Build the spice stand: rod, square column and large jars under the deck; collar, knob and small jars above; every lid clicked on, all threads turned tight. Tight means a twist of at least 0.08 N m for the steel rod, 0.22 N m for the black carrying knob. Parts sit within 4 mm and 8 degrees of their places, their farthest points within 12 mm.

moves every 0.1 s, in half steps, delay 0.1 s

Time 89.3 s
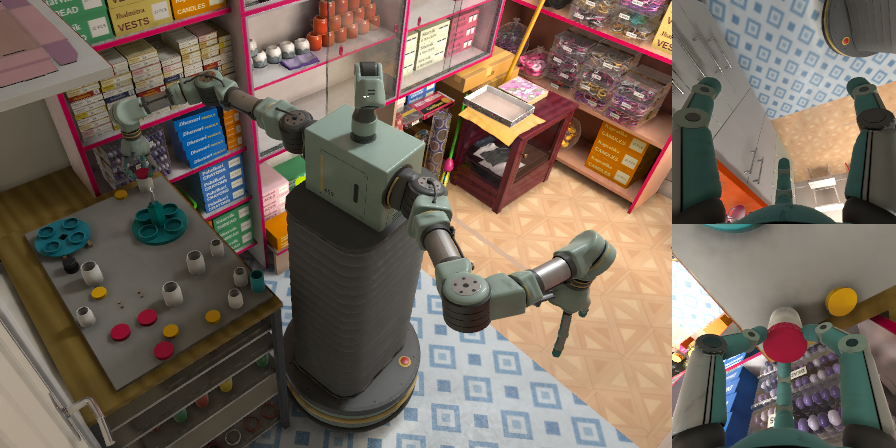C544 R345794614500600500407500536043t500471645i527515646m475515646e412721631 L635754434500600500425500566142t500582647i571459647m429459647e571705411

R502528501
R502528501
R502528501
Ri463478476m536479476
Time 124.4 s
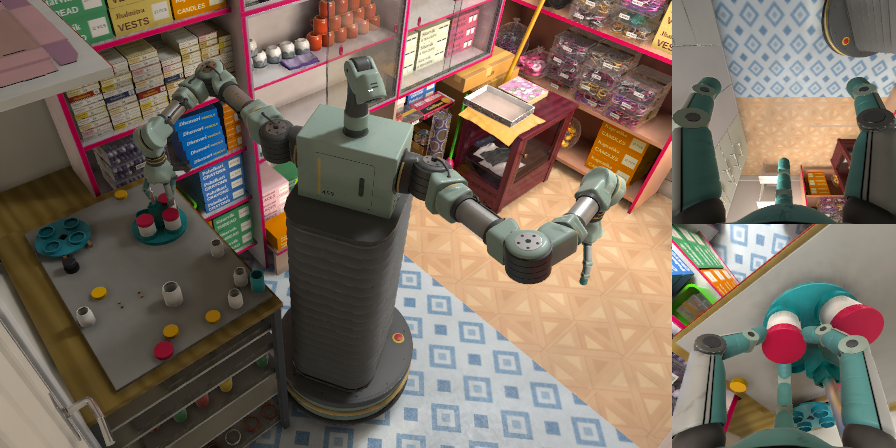C544 R372793580500600500461500408043t500471645i525516645m474516645e413714634 L660754486500600500406500535142t500582647i571459647m429459647e608705441

Rt500522491i472484485m528483485
Rt500508498i490494497m510494497
R502496501t500499500i501500500m499500500
Rt500498500i502501500m499501500
R500496500t500498500i502501500m498501500
R499494502t500497500i503502500m498502500
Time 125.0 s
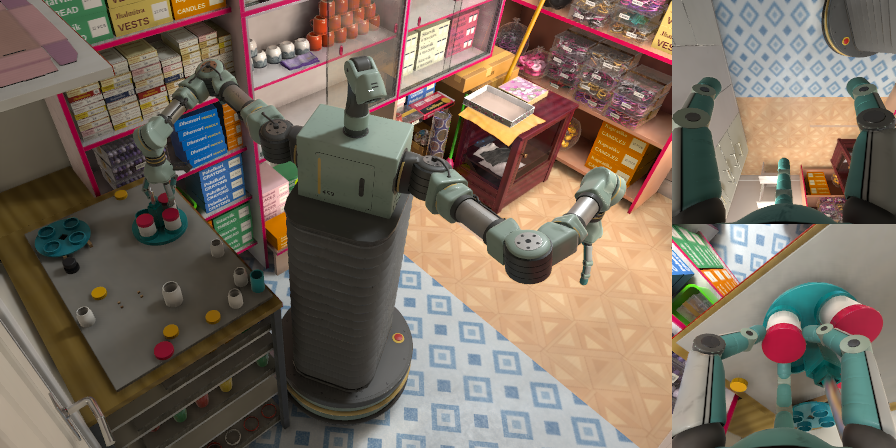C544 R373792579500600500461500408048t500468646i527517646m472517646e413714634 L660755486500600500406500535142t500582647i571459647m429459647e608705441

R499486502t500494500i505502500m495503500
R501478503i505502500
R501466503500496500500t500496501i504501501
R502452501500490500500
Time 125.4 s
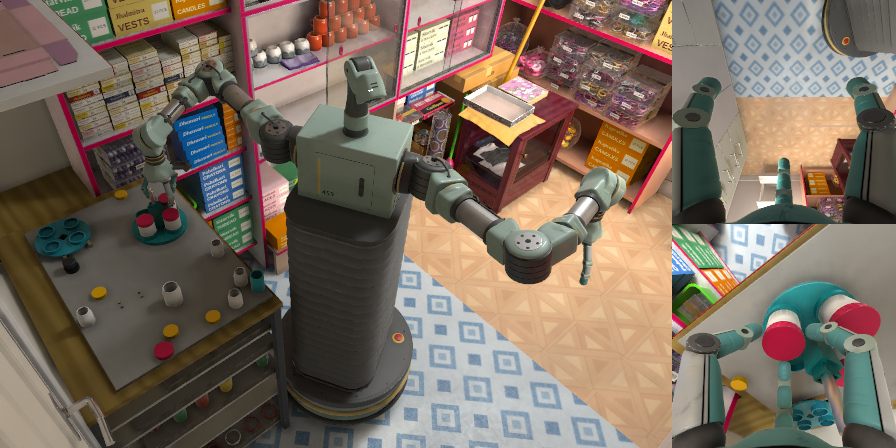C544 R372791579500600500461500408058t500463646i531519646m468519646e413713634 L660754486500600500406500535142t500582647i571459647m429459647e608705441

R502418501500482500500e510466502
R502388496498476499500e511456501
R505368480498470499500e505444494
R510370456500468500500e488444479
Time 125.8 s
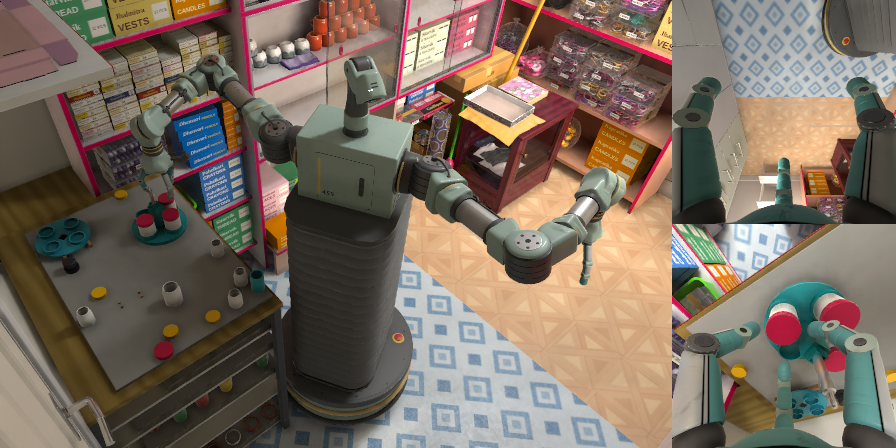C544 R372780579500600500468500405062t500461647i533520647m467520646e415708634 L660754486500600500406500535142t500582647i571459647m429459647e608705441

R516400419500466500500e461454457
R523434387500466500500e437472437
R526472366501470498500e418492421
R528498358500472500500e409512408
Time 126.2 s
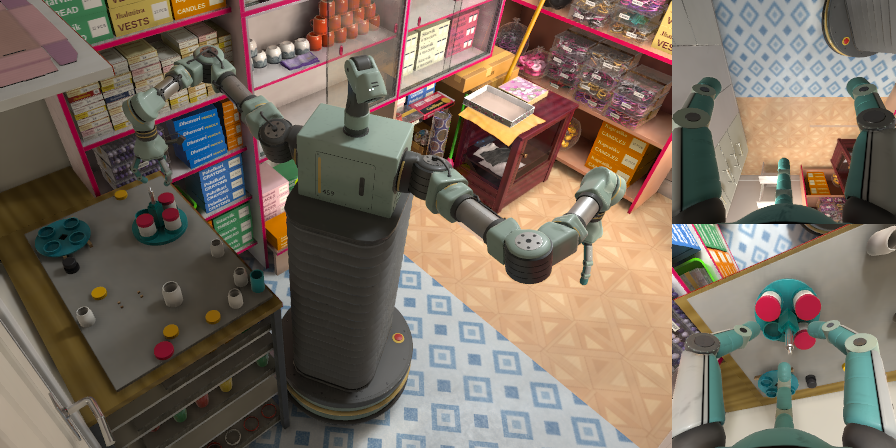C544 R374762569500600500486500401062t500461647i533520647m467520646e410700629 L661755486500600500406500535142t500582647i571459647m429459647e608705441

R527516355500476500500
R528526358498474499500
R527534360498474499500
R529540361498470499500
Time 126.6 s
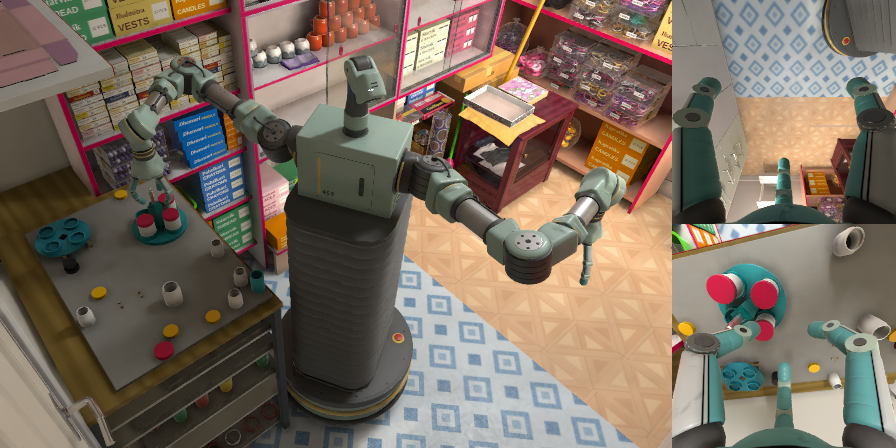C544 R378764546500600501501501400062t500461647i533520647m467520646e396703614 L660754486500600500406500535142t500582647i571459647m429459647e608705441

R528544363498470499500
R528546363498472499500
R528546363498474499500
R528548363499474502500
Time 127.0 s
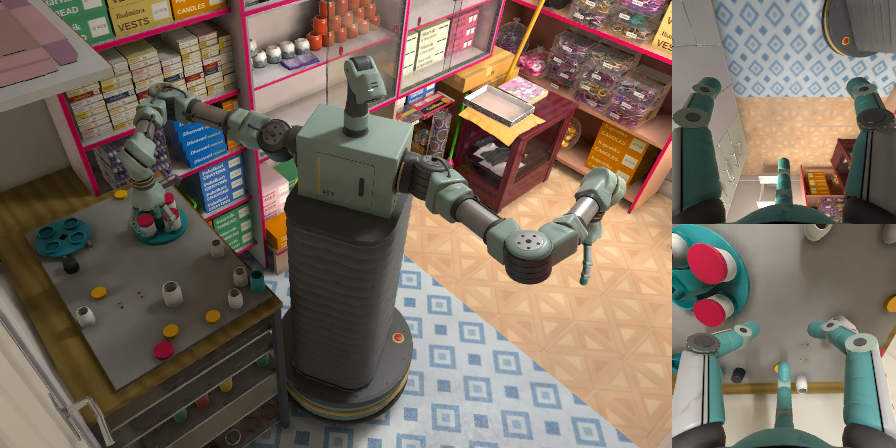C544 R382770523501600500517500401062t500461647i533520647m467520646e383714594 L660755486500600500406500535142t500582647i571459647m429459647e608705441

R528548363499472502500e476596351
R528548363499472502500e488582353
R528546363499472502500e501572350
R528546363499474502500
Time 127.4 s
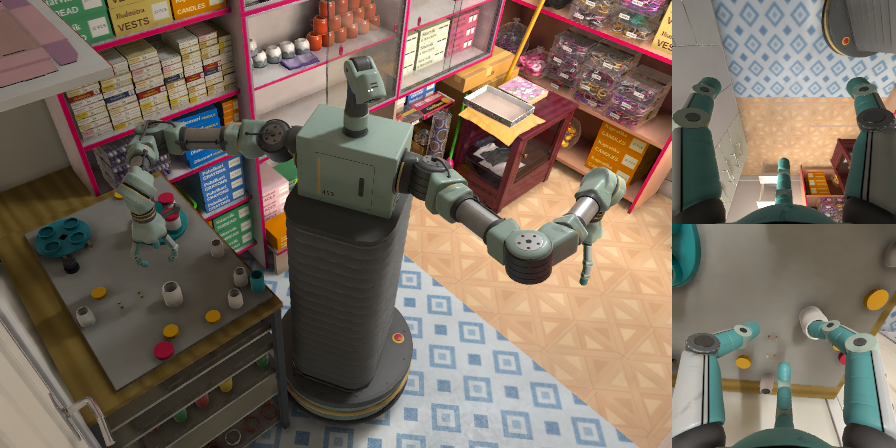C544 R386779501501600500531500405062t500461647i533520647m467520646e378730570 L660754486500600500406500535142t500582647i571459647m429459647e609705441

R528546363497474501500
R527548364498474499500
R527546364497472501500
R526546366499472502500
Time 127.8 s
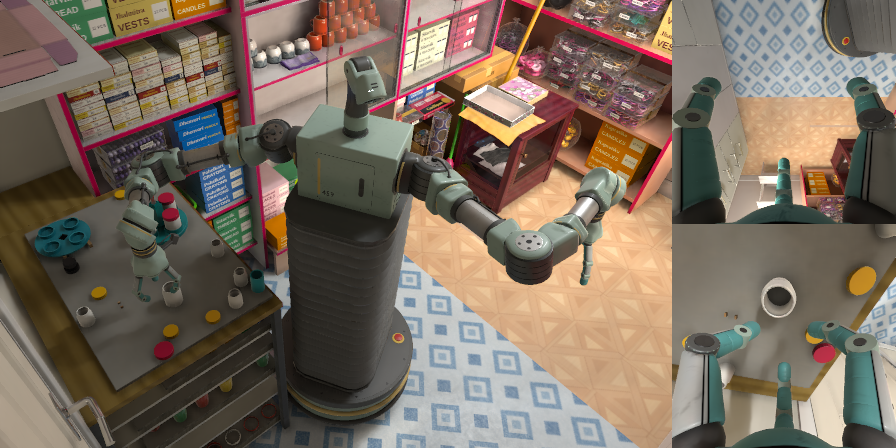C544 R390787479501600500545500411062t500461647i533520647m467520646e380740547 L661755486500600500406500535142t500582647i571459647m429459647e609705441

R524544374499474502500
R522540389499478502500e561546385
R518530411497482501500
R513522435497488501500
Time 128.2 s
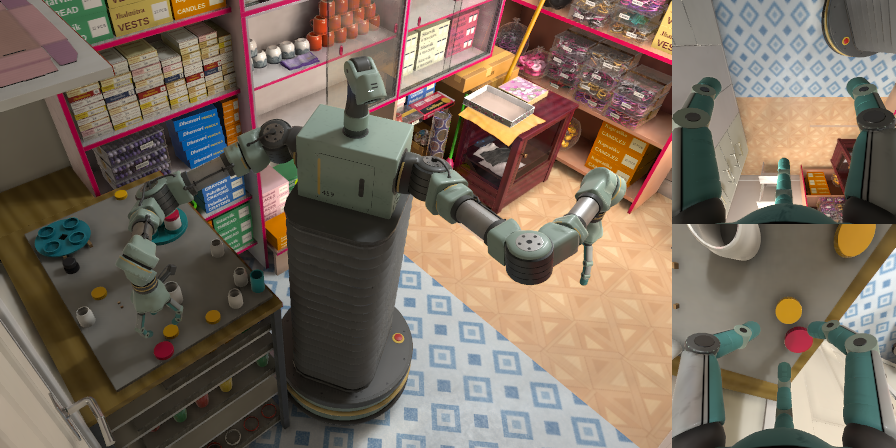C544 R394794457500600501558500418062t500461647i533520647m467520646e388748526 L661755486500600500406500535142t500582647i571459647m429459647e609705441

R506512463
R503506484500496500500
hold
R499498502
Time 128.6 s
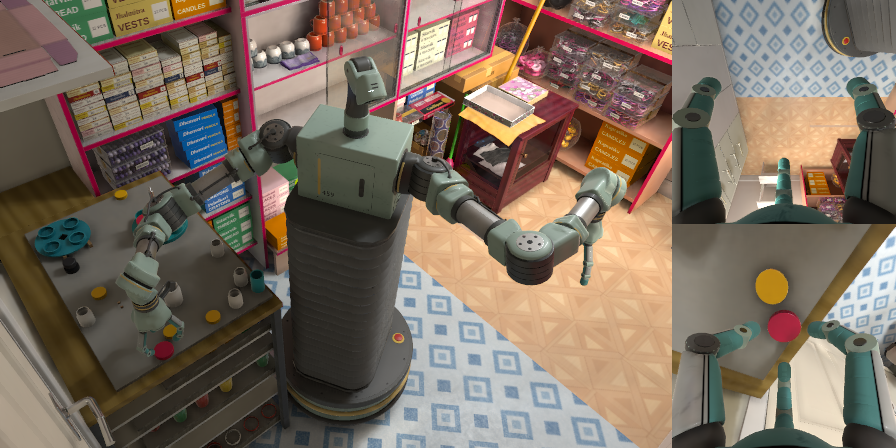C544 R396797449500600500562500421062t500461647i533520647m467520646e393751518 L661755486500600500406500535142t500582647i571459647m429459647e609705442

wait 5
R498496504
hold
hold
R498516504t500498500i502501500m498500501
R498534504
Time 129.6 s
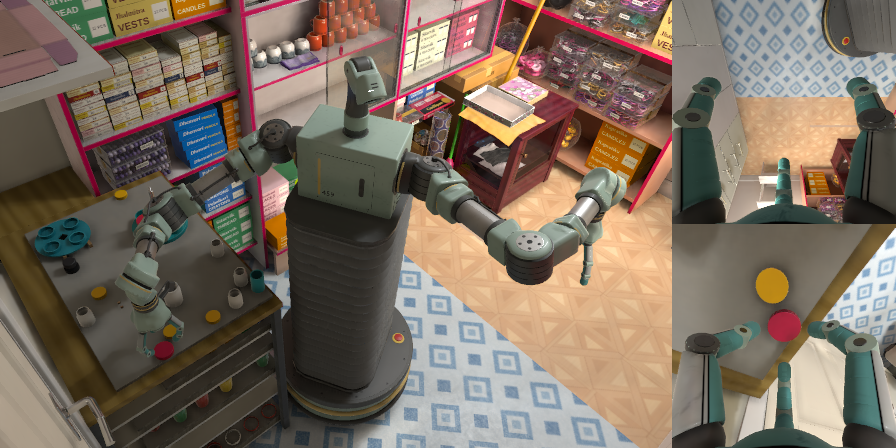C544 R396797449500600500562500422062t500461647i533520647m467520646e394751518 L661755486500600500406500535142t500582647i571459647m429459647e609705442

R499548502t500499500
R501548503
R501542503
R501536503497500501500
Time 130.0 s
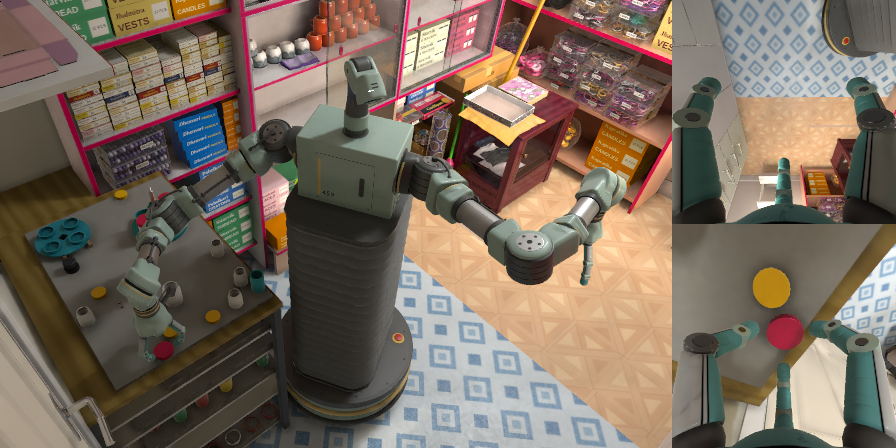C544 R395803449500600501562500422065t500460647i535520647m465520647e395754518 L661755486500600500406500535142t500582647i571459647m429459647e609705442

R499524502
hold
hold
hold
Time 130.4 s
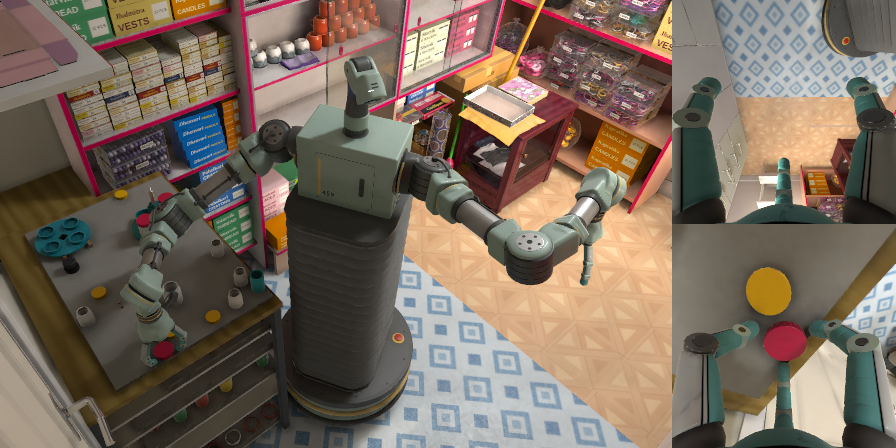C544 R395808449500600500562500422065t500460647i535521647m465520647e396757519 L661755486500600500406500535142t500582647i571459647m429459647e609705442

hold
Rt500509500i493496500m508496500
Rt500512500i490494500m511494500
Rt500508500i493496500m507496500
Rt500509497i489493496m512493496
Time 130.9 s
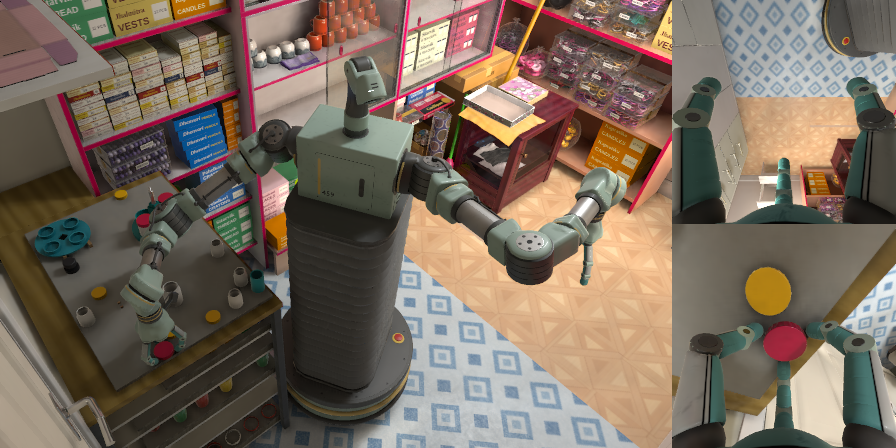C544 R395809449500600499562500422052t500467647i530518647m470517647e396758519 L661755486500600500406500535142t500582647i571459647m429459647e609705442

Rt500519492i475485488m525486487
Rt500530485i464479477m537479476
R500482504t500530485i463479476m537479475
R500456504m536479476
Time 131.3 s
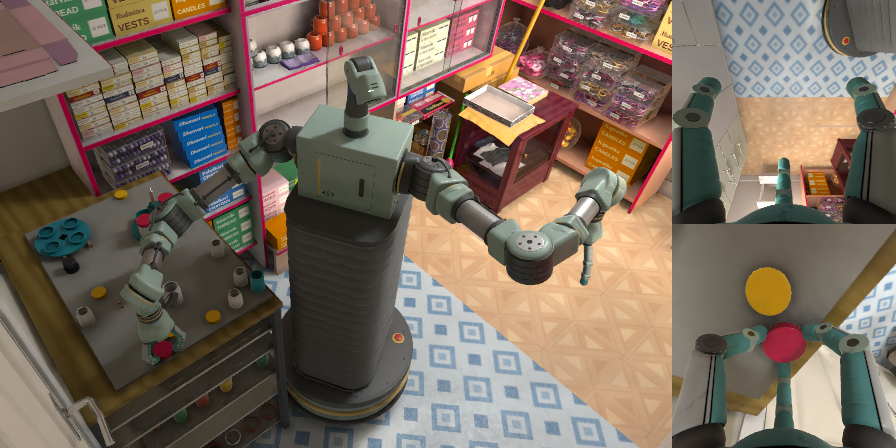C544 R395809449500600499562500422044t500471646i527515646m474515646e396758519 L661755486500600500406500535142t500582647i571459647m429459647e609705442

R499428521
R497406547500498500500m535478477
R494406582500496500500
R493418612501492498500
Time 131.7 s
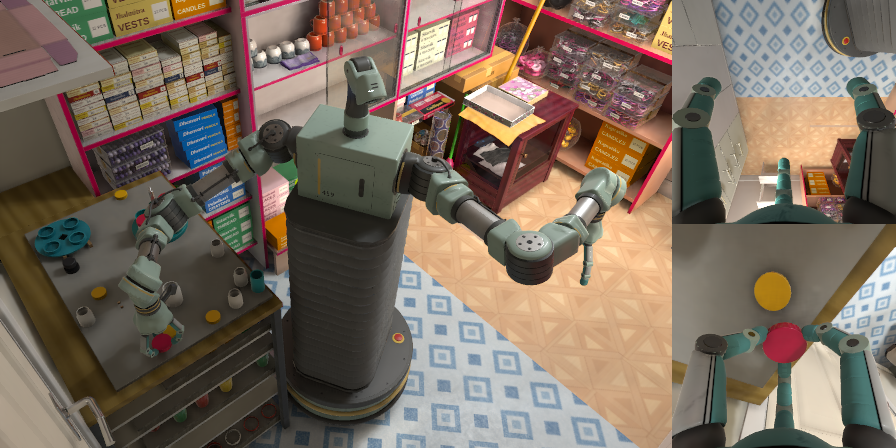C544 R395800451500600499562500422043t500471645i526515646m475515646e393753521 L661755486500600500406500535142t500582647i571459647m429459647e609705442

R494434630501492498500e444454608
R493444641503492499500e450458618
R493450636503492499500
R494454625503492499500
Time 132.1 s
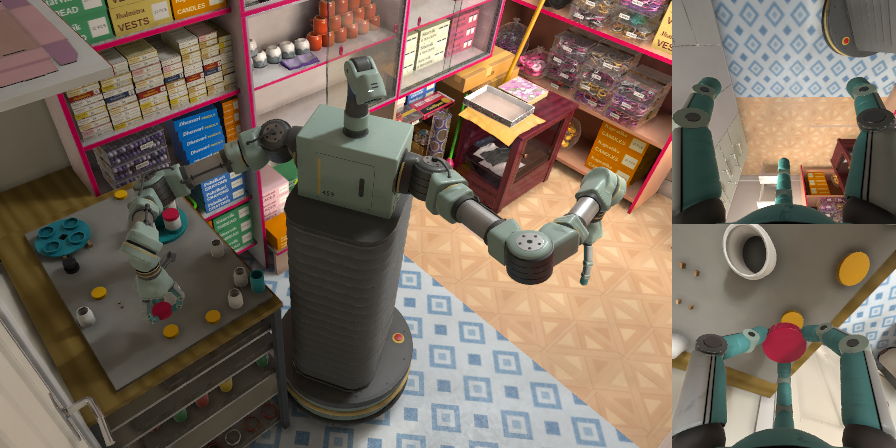C544 R395788469500600499565499424043t500471645i526515646m474515646e383744538 L661755486500600500406500535142t500582647i571459647m429459647e609705442

R497462605
R496470582501496498500
R498480556
R499488530500498500500
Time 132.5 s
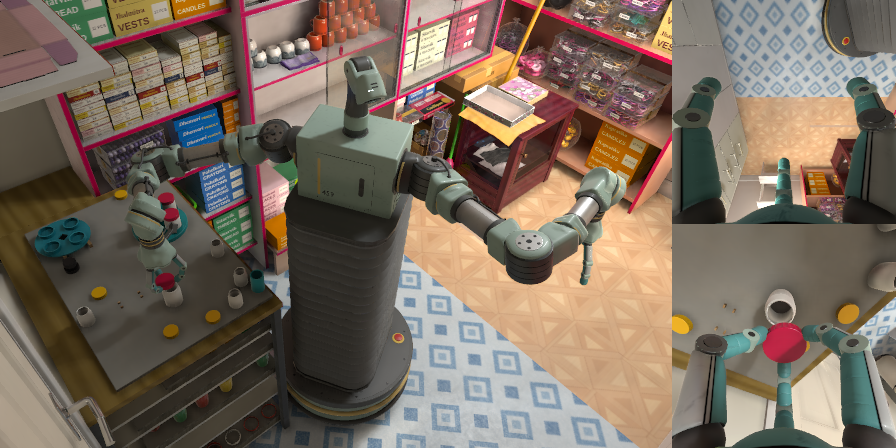C544 R394782487500600500568500427043t500471645i526515646m474515646e379737554 L661755486500600500406500535142t500582647i571459647m429459647e609705441

hold
hold
hold
hold
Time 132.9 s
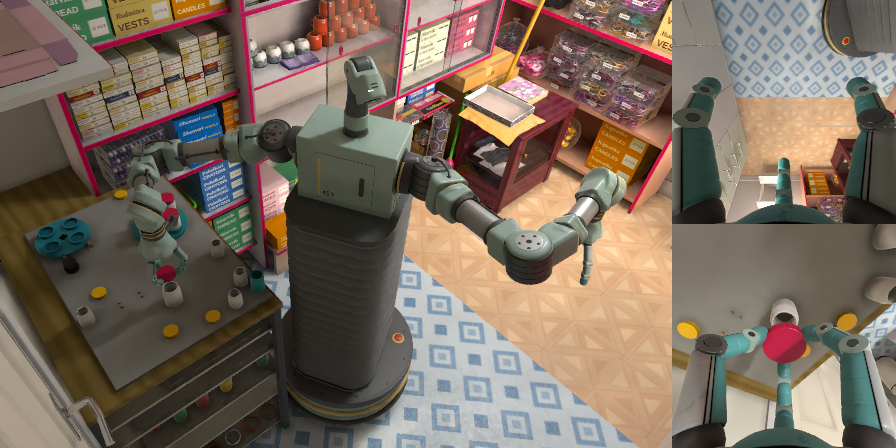C544 R394781491500600500569500427043t500471645i526515646m474515646e378736558 L661755486500600500406500535142t500582647i571459647m429459647e609705441

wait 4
R499520502
R500542504
R500560504
R500562504
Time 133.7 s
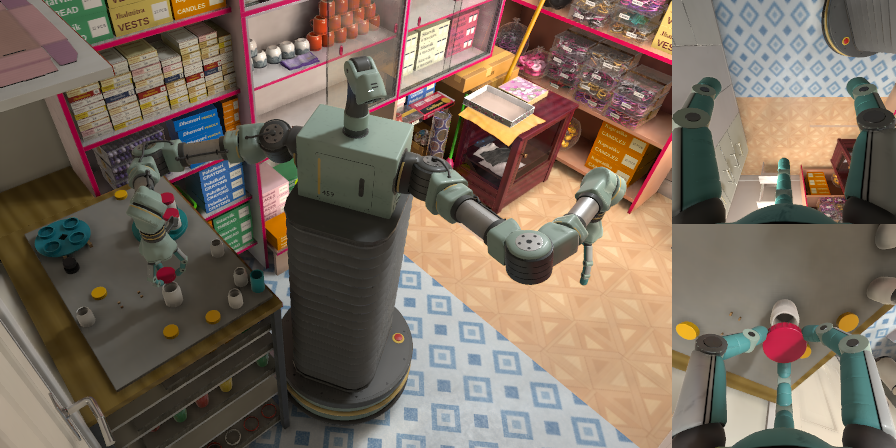C544 R394783491500600500569500427043t500471645i526515646m474515646e378737558 L661755486500600500406500535142t500582647i571459647m429459647e609705441

R501552503
R501542503
hold
R499512502
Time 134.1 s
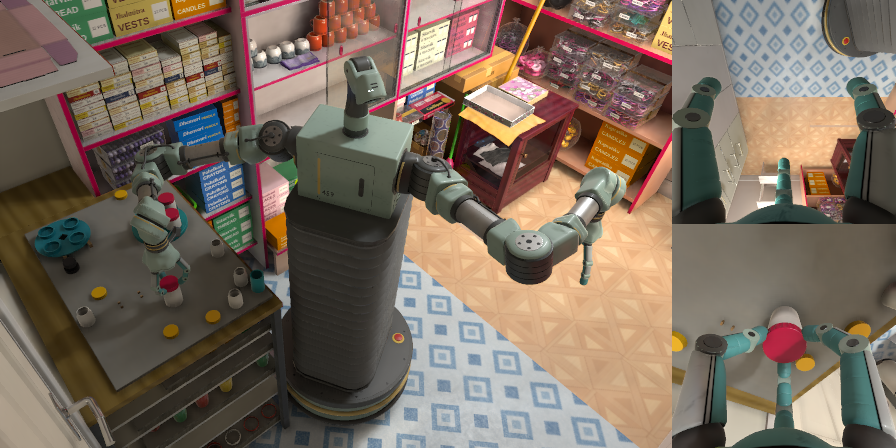C544 R394792491500600500569500427043t500471645i526515646m474515646e379741560 L660755486500600500406500535142t500582647i571459647m429459647e609705441

hold
Rm535477477
hold
hold
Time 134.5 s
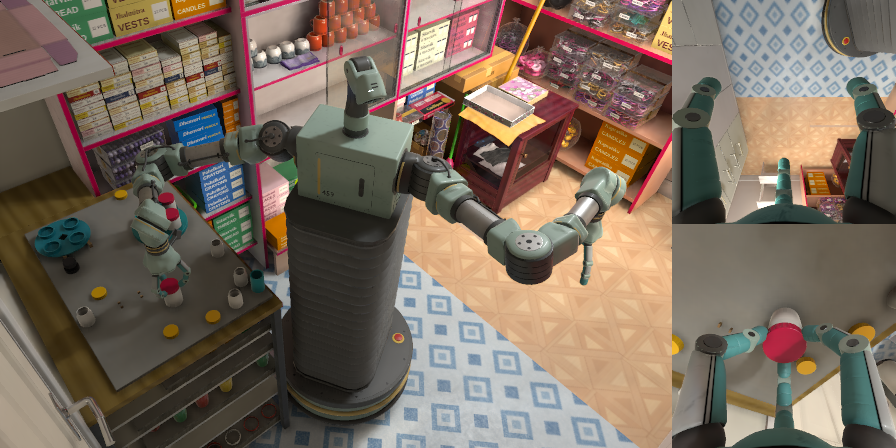C544 R393794491500600500569500427043t500471645i526515646m474515646e379742560 L661755486500600500406500535142t500582647i571459647m429459647e609705441

hold
R501508503
R501520503e506520496
R501528503
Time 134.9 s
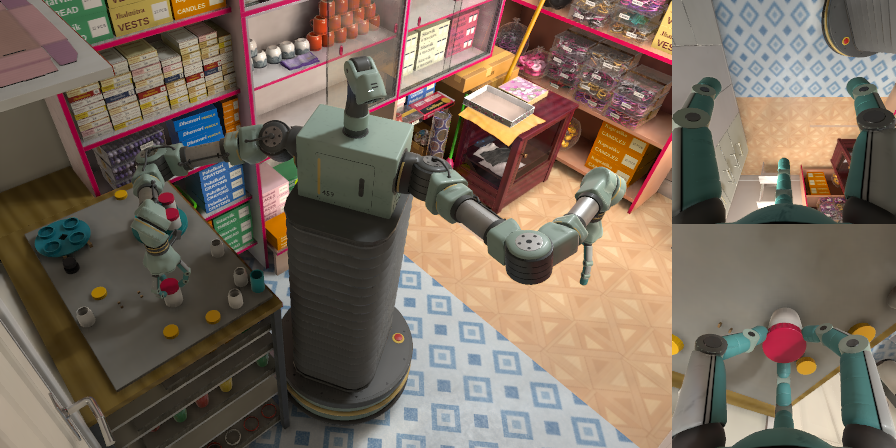C544 R393795491500600500569500427043t500471645i526516645m474514646e379742560 L661755486500600500406500535142t500582647i571459647m429459647e609705441

R501530503
R501526503501500498500
Ri465479478m537480476
hold
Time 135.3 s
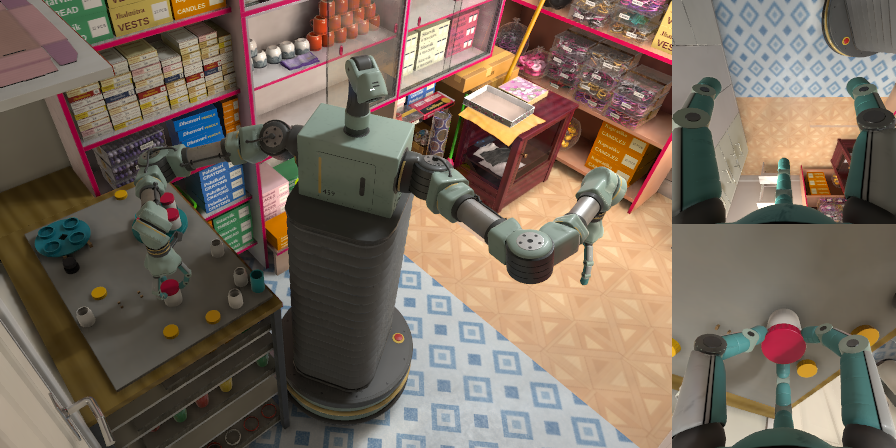C544 R393796491499600499569500427043t500471645i525515644m474514645e380744560 L661755487500600500406500535142t500582647i571459647m429459647e609705441

hold
hold
hold
R494500513501496498500
R484482528501492498500
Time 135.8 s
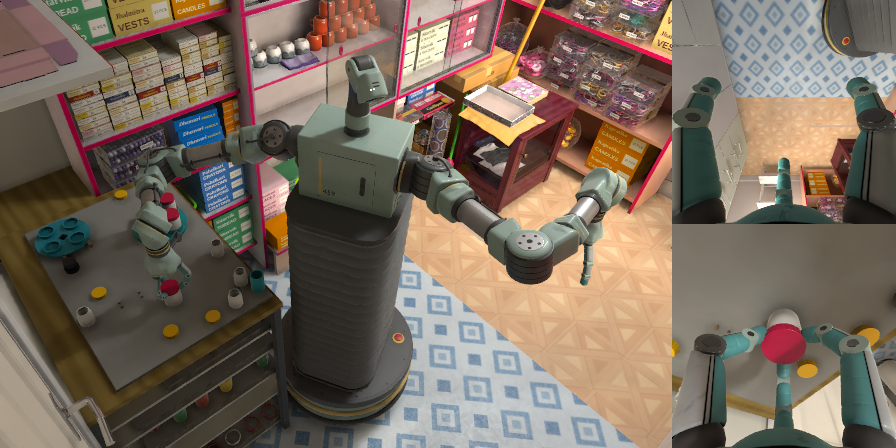C544 R393796491500600499568500427043t500470645i525515644m474514645e380745560 L661755486500600500406500535142t500582647i571459647m429459647e608705441

R462464557501488498500
R442448585500486500500
R430438606500484500500
R428438614500484500500
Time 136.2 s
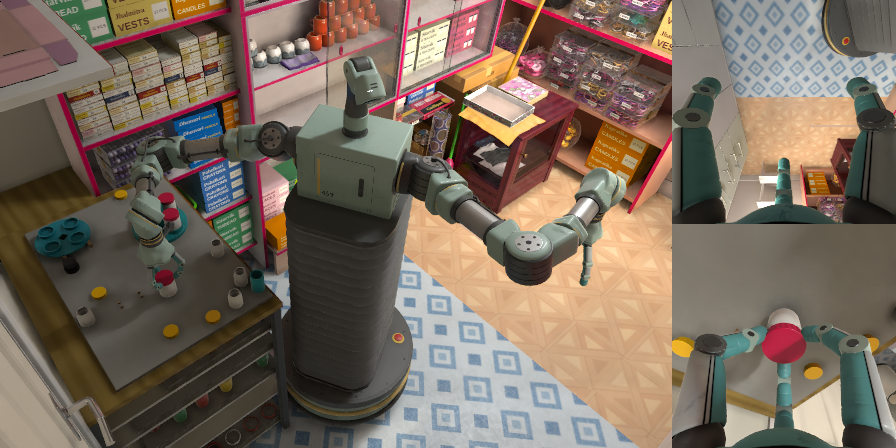C544 R387792499500600500573500431043t500471645i526515645m475515645e379739567 L660754486500600500406500535142t500582647i571459647m429459647e609705441

R426440613500484500500
R425440611500484500500
R423440610500484500500
R423440610500484500500
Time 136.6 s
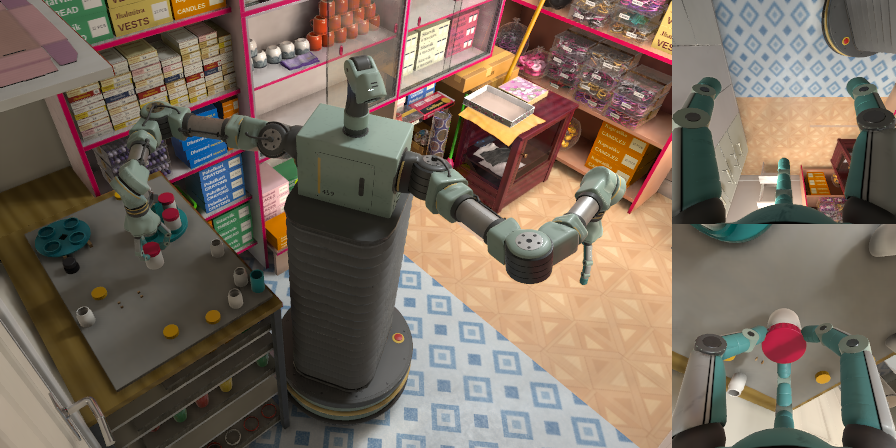C544 R376782517500600500579499438043t500471645i526515645m475515645e380722585 L661754486500600500406500535142t500582647i571459647m429459647e609705441

R423440612500484500500
R424442612500482500500i464480477m535479477
R430442615500482500500e544438565
R437442618501480503500e545452564
